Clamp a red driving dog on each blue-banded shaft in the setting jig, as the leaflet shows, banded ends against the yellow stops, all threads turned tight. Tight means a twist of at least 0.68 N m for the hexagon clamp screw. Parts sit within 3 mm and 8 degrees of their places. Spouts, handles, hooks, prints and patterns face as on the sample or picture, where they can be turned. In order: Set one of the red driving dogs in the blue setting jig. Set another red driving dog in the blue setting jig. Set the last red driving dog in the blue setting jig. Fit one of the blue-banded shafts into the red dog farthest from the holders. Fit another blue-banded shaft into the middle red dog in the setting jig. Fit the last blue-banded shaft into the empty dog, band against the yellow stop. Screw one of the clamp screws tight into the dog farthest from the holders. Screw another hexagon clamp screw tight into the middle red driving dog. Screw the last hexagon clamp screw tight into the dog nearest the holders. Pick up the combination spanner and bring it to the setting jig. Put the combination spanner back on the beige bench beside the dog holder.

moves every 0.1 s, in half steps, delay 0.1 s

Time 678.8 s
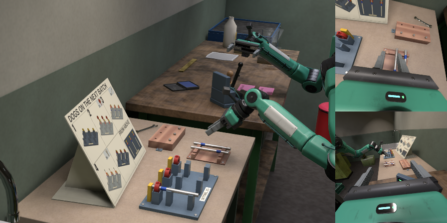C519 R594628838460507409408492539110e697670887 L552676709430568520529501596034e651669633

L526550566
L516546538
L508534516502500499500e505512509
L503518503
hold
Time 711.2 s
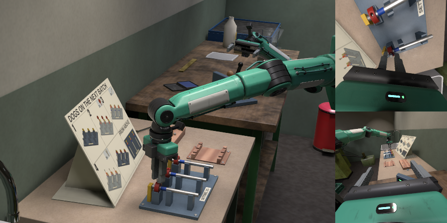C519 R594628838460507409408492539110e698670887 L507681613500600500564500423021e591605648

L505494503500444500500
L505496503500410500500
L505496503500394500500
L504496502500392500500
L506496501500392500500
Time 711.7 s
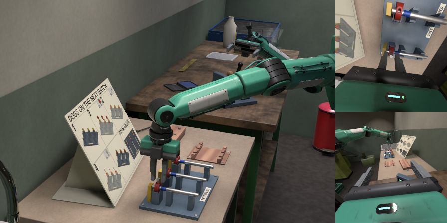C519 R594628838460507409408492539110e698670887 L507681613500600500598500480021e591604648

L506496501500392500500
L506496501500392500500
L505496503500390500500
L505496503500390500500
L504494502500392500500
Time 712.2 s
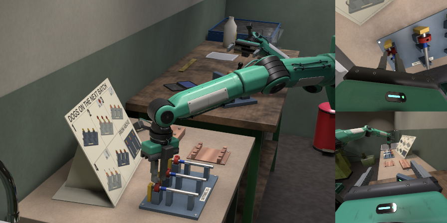C519 R594628838460507409408492539110e698670887 L507681613500600500570500571021e590603649

L504494502498392501500
L506496501498392501500
L507496502500392500500
L506496501500392500500
L504496502500390500500
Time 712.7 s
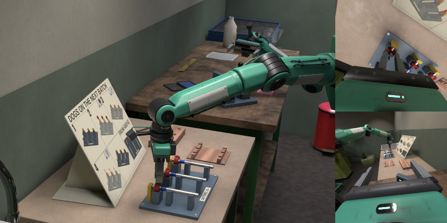C519 R594628838460507409408492539110e698670887 L507681613500600499479501598021e590601650

L505496503500390500500
L507496502500392500500
L506496501500392500500
L504496502500392500500e495506507
L504496502500392500500
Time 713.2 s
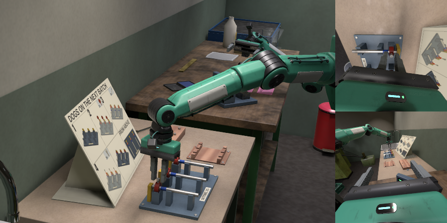C519 R594628838460507409408492539110e698670887 L507681613500600499407500536021e588600652

L506496501500392500500
L506496501500390500500
L505496503500390500500
L505496503500392500500
L505496503500392500500
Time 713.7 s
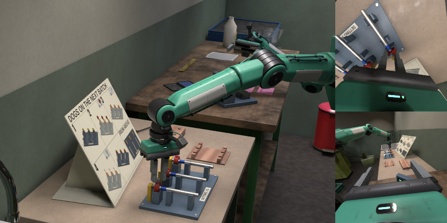C519 R594628838460507409408492539110e698670887 L507681613500600499419500441021e587599653

L506496501500398500500
L506496501500436500500
L504496502500476500500
L505496503
hold
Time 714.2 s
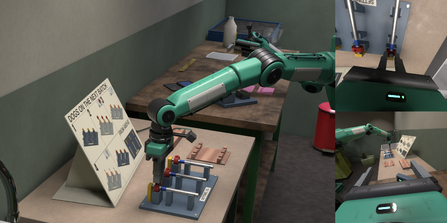C519 R594628838460507409408492539110e698670887 L507681613500600499465499406021e586599655

hold
L504496502500500500486
hold
hold
hold
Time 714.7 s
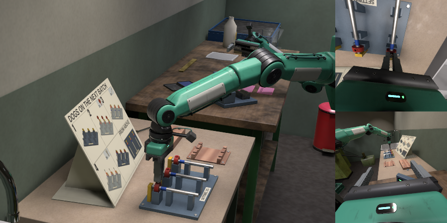C519 R594628838460507409408492539110e698670887 L507681613500600499465500406009e586599655

L506496501500508500500
L506496501500544500497
L504496502498586501500
L504496502500606503500
L504496502501610502500
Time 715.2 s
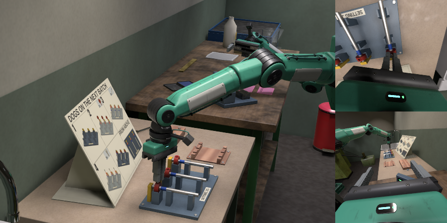C519 R594628838460507409408492539110e698670887 L507681613500600499430499428008e587599654

L504496502500610500500
L504496502500610500500
L505496503500608500500
L505496503501608502500
L505496503501610502500
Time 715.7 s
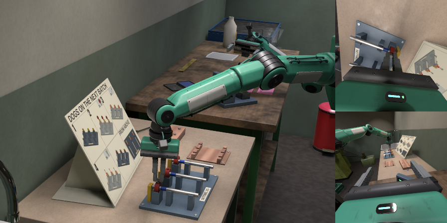C519 R594628838460507409408492539110e698670887 L507681613501600499402501520008e588600653

L505496503500610500500
L505496503500610500500
L505496503501610502500
L507496502501610502500
L507496502500610500500
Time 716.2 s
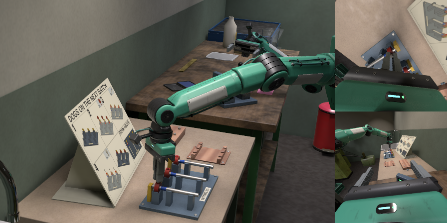C519 R594628838460507409408492539110e698670887 L507681613500600499464501593008e589601651

L505496503500610500500
L505496503500610500500
L507496502500608500500
L507496502500608500500
L507496502500610500500
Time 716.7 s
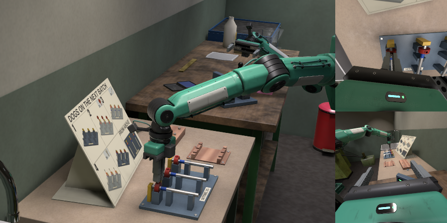C519 R594628838460507409408492539110e698670887 L507681613500600499559501581008e590602650

L507496502500610500500
L507496502500610500500
L507496502500610500500
L506496501500610500500
L506496501500610500500
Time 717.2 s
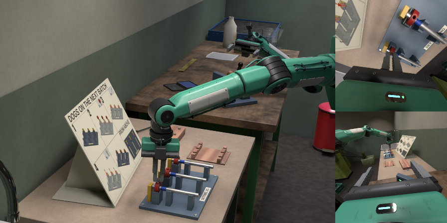C519 R594628838460507409408492539110e698670887 L507681613500600499600500493008e591603648

L506496501499610498500
L506496501499602498500
L506496501500566500500
L506496501500528500513
L506496501500500500500
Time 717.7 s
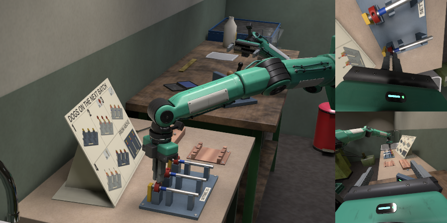C519 R594628838460507409408492539110e698670887 L507681613500600500565500424008e591604648

L504496502498480501500
L505496503498444501500e500502497
L505496503500412500500
L504496502500394500500
L504494502500392500500
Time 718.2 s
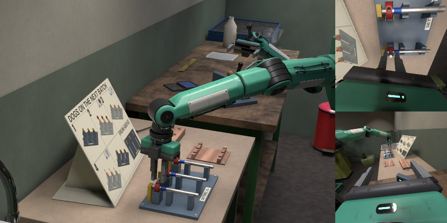C519 R594628838460507409408492539110e698670888 L507681613500600499592499460021e591604648

L505496503501392502500
L505496503500392500500
L506496501500390500500
L504496502500390500500
L504496502500392500500
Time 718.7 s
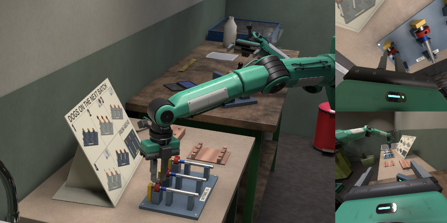C519 R594628838460507409408492539110e698670888 L507681613500600499583500556021e590603649

L504496502500392500500e498502504
L507496502500392500500
L508496501500392500500
L504496502498392501500
L503496503498390501500
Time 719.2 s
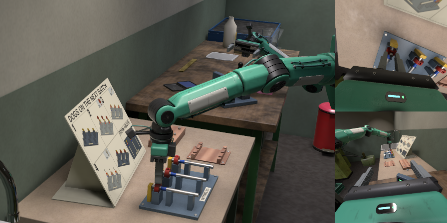C519 R594628838460507409408492539110e698670887 L507681613500600500499500600021e590602650

L505496503500390500500
L506496501500392500500
L506496501500392500500
L504496502500392500500
L505496503500392500500
